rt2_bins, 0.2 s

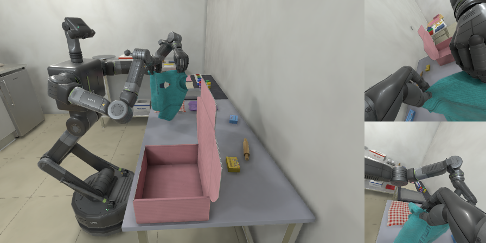R 424 85 366, -4 49 -87, 36 82 45, 1, tips 15 37 125, 22 54 127, 1 52 126, -13 47 121, -28 49 110. L 582 101 367, 2 -18 -98, -42 89 -17, 1, tips 17 -33 125, 21 -50 126, 7 -49 125, -13 -48 122, -28 -49 109. Base. Camera 662 -1091 635, -5 89 -46, 100 5 0

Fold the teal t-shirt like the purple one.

0 130 105 109 124 127 128 255 128 128 128 128 128 128 128 128 128 128 128 128 128 128 128 131 104 109 128 128 128 255 128 128 128 128 128 128 128 128 128 128 128 128 128 128 128 128 128 128
